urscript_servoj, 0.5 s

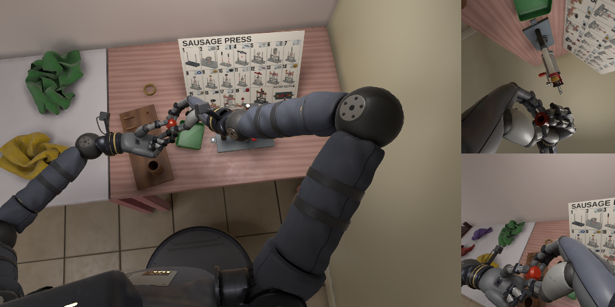R joints -61 147 27 116 126 18 53, 497 -53 1058, -16 80 -58, 98 6 -18, 18, tips 15 28 124, 23 61 125, 6 60 125, -9 40 60, -21 40 54. L joints 35 34 -59 92 137 -42 104, 491 -38 1047, 19 -83 53, 23 56 80, 18, tips 15 -29 124, 24 -62 125, 6 -61 125, -10 -43 56, -22 -42 51. Torso joints 795. Base. Camera 169 -174 1869, 27 -3 -96, -11 -99 0
servoj([-1.0655, 2.5635, 0.4671, 2.0290, 2.2071, 0.3084, 0.9282]) # right
rq_move(207) # right
set_thumb([0.015, 0.028, 0.124]) # right
set_index([0.023, 0.061, 0.125]) # right
set_middle([0.006, 0.060, 0.125]) # right
set_ring([-0.009, 0.040, 0.060]) # right
set_little([-0.021, 0.040, 0.054]) # right
servoj([0.6170, 0.5942, -1.0328, 1.5980, 2.3899, -0.7388, 1.8199]) # left
rq_move(208) # left
set_thumb([0.015, -0.029, 0.124]) # left
set_index([0.024, -0.062, 0.125]) # left
set_middle([0.006, -0.061, 0.125]) # left
set_ring([-0.010, -0.043, 0.056]) # left
set_little([-0.022, -0.042, 0.051]) # left
set_torso([0.795])
set_base([0.000, 0.000, 0.0000])

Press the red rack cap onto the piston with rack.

rq_move(247) # right
set_thumb([0.017, 0.048, 0.117]) # right
set_index([0.022, 0.050, 0.121]) # right
set_middle([0.005, 0.050, 0.121]) # right
set_ring([-0.010, 0.042, 0.056]) # right
set_little([-0.021, 0.042, 0.051]) # right
rq_move(187) # left
set_thumb([0.015, -0.024, 0.125]) # left
set_index([0.024, -0.067, 0.125]) # left
set_middle([0.006, -0.065, 0.125]) # left
set_little([-0.021, -0.041, 0.052]) # left
set_base([0.000, 0.000, -0.0001])
